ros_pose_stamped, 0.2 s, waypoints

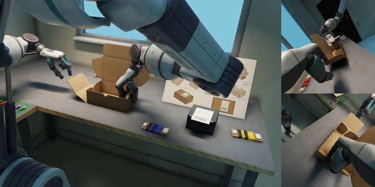R 589 -80 41, 6 -32 -95, -7 94 -32, 3, tips 23 41 153, 25 74 155, 9 56 79. L 619 319 105, 7 -44 -90, -13 89 -44, 21, tips 21 -29 153, 23 -87 154, 9 -54 93. Base. Camera -349 -413 575, 86 26 -44, 31 -95 5
right_pose: {position: {x: 0.5889, y: -0.0796, z: 0.0412}, orientation: {x: -0.037, y: 0.986, z: -0.163, w: 0.022}}
right_gripper: {position: 0.0030}
right_thumb: {thumb_x: 0.0231, thumb_y: 0.0413, thumb_z: 0.1525}
right_index: {index_x: 0.0249, index_y: 0.0738, index_z: 0.1548}
right_middle: {middle_x: 0.0086, middle_y: 0.0557, middle_z: 0.0787}
left_pose: {position: {x: 0.6193, y: 0.3186, z: 0.1045}, orientation: {x: -0.070, y: 0.971, z: -0.226, w: 0.020}}
left_gripper: {position: 0.0213}
left_thumb: {thumb_x: 0.0211, thumb_y: -0.0288, thumb_z: 0.1530}
left_index: {index_x: 0.0226, index_y: -0.0869, index_z: 0.1545}
left_middle: {middle_x: 0.0086, middle_y: -0.0542, middle_z: 0.0929}
base: {forward: 0.0000, left: 0.0000, turn_left: 0.000}

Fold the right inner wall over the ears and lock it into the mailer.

right_pose: {position: {x: 0.5889, y: -0.0795, z: 0.0415}, orientation: {x: -0.037, y: 0.986, z: -0.164, w: 0.022}}
right_gripper: {position: 0.0173}
right_thumb: {thumb_x: 0.0221, thumb_y: 0.0303, thumb_z: 0.1525}
right_index: {index_x: 0.0229, index_y: 0.0858, index_z: 0.1538}
right_middle: {middle_x: 0.0086, middle_y: 0.0547, middle_z: 0.0877}
left_pose: {position: {x: 0.6115, y: 0.3162, z: 0.1046}, orientation: {x: -0.071, y: 0.970, z: -0.230, w: 0.019}}
left_gripper: {position: 0.0207}
left_thumb: {thumb_x: 0.0209, thumb_y: -0.0290, thumb_z: 0.1533}
left_index: {index_x: 0.0218, index_y: -0.0870, index_z: 0.1547}
left_middle: {middle_x: 0.0086, middle_y: -0.0547, middle_z: 0.0929}
base: {forward: 0.0000, left: -0.0003, turn_left: -0.001}
